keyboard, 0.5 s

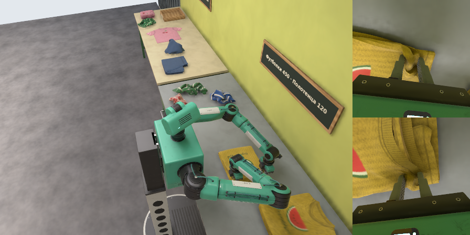R 306 1471 962, 6 100 1, 23 0 -97, 27. L 497 1471 1003, -9 100 -2, 23 0 -97, 28. Base. Camera 2297, -4 68 74, 100 6 0

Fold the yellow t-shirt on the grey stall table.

R> d2 s9 z23 L> d2 s10 z22
